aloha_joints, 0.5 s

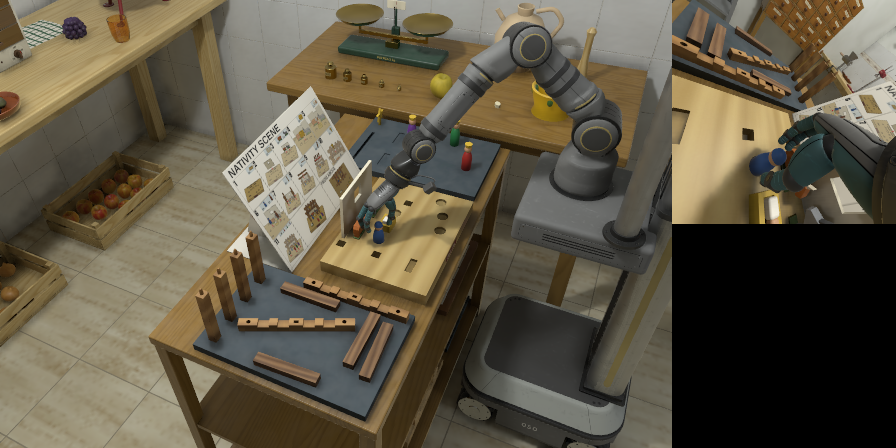R joints -7 38 29 103 -15 7 -11, 468 308 88, 0 2 -100, 64 77 2, 44, tips 13 11 105, 17 67 106, 3 67 105. Torso joints 525. Base. Camera 35 1281 1052, 37 -65 -67, -89 -45 -5
[-0.129, 0.670, 0.504, 1.805, -0.258, 0.114, -0.186, 0.54, 0.013, 0.011, 0.105, 0.017, 0.067, 0.106, 0.003, 0.067, 0.105, 0.525, 0.000, 0.000, 0.000]

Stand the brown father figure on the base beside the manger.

[-0.140, 0.407, 0.437, 1.801, -0.197, 0.310, 0.010, 0.55, 0.013, 0.010, 0.105, 0.017, 0.067, 0.106, 0.003, 0.067, 0.105, 0.525, 0.000, 0.000, 0.000]
